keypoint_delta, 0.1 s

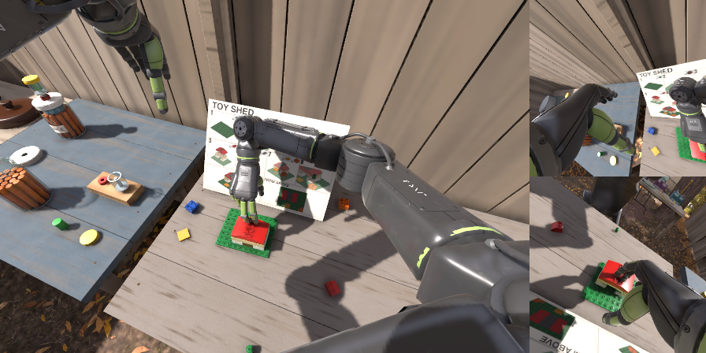R -23 569 365, 16 99 -2, -27 2 -96, 78, tips 15 0 124, 26 95 125, 5 92 127, -10 40 66, -22 39 59. L -187 223 396, 0 100 0, 26 0 -96, 96, tips 15 12 123, 21 -106 124, 4 -106 125, -13 -107 122, -28 -104 102. Base. Camera 653, 0 77 64, 100 0 0

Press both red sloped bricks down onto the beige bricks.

R497495497505495510503502502t500500500i498500500m499504501r500500500l500500500 L500500500500500500500499500 B500500500
